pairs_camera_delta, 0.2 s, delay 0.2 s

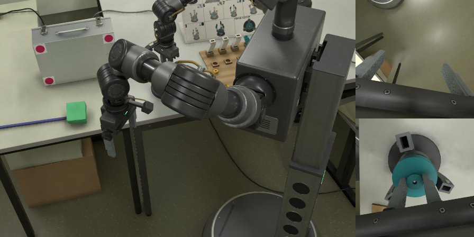R -46 -226 2138, 3 70 72, -70 -50 51, 31. L -155 53 1371, 3 70 71, -42 66 -63, 110. Base. Camera 1494, -3 -70 -71

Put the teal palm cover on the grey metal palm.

R: position x=+1 y=+8 z=+7 grip=-31 | L: position x=+0 y=+0 z=+0 | base forward=+0 left=+0 turn_left=+0.0
